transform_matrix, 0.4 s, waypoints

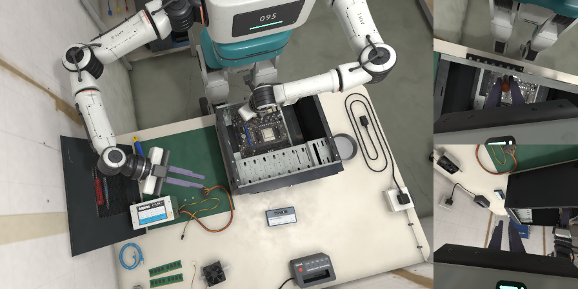R 531 -305 1019, 36 77 -53, -91 42 0, 16. L 301 -56 851, -18 0 -98, -37 93 7, 20. Base. Camera 609 -260 1802, -22 5 -97, 25 97 -1
right matrix: -0.223 -0.907 0.358 0.531 -0.478 0.422 0.771 -0.305 -0.850 0.001 -0.527 1.019; gripper: 0.016
left matrix: -0.911 -0.369 -0.182 0.301 -0.375 0.927 -0.002 -0.056 0.170 0.067 -0.983 0.851; gripper: 0.020
base: 0.000 0.000 0.000

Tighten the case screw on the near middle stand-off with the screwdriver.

right matrix: -0.223 -0.907 0.358 0.531 -0.478 0.422 0.771 -0.305 -0.850 0.001 -0.527 1.020
left matrix: -0.959 -0.229 -0.167 0.302 -0.231 0.973 -0.004 -0.059 0.164 0.035 -0.986 0.849; gripper: 0.000
